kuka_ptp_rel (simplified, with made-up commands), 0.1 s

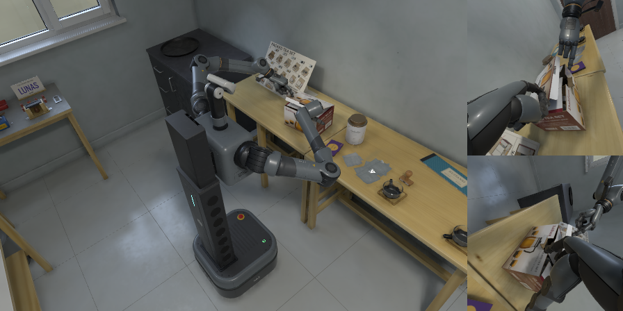R joints 52 53 -46 119 59 -59 -33, 601 -44 914, 62 -7 -78, 0 100 -8, 71, tips 17 -13 122, 29 105 124, 6 44 75, -13 40 67. L joints 107 82 -123 91 -20 37 113, 611 219 939, 8 -11 -99, -58 80 -14, 0, tips 35 -77 95, 29 -110 121, 6 -40 65, -13 -37 59. Torso joints 532. Base. Camera -489 -1003 2055, 36 62 -69, 80 -59 -11

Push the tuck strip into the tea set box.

R: PTP_REL {A1 0.03, A2 -0.07, A3 -0.04, A4 -0.04, A5 -0.05, A6 -0.01, A7 0.02}
R: GRIP(70.7)
L: PTP_REL {A1 0.05, A2 0.24, A3 -0.71, A4 1.33, A5 -0.28, A6 -1.46, A7 0.08}
